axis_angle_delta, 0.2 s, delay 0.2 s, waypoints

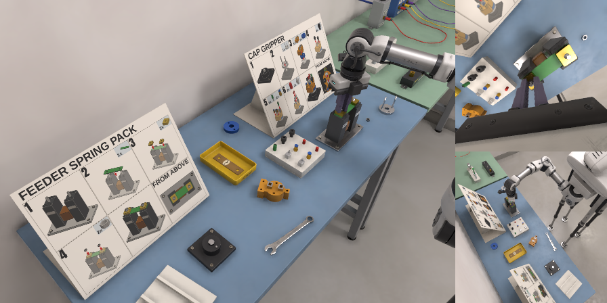R 676 -251 1016, 1 1 -100, -47 -88 -1, 12. Base. Camera 305 697 1736, 48 -53 -69, -74 -67 0

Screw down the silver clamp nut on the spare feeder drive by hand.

position: -0.2 0.0 0.0; rotation: 0.00 0.01 -1.00 49.2; gripper: 0.0
base: 0.0 0.0 0.0
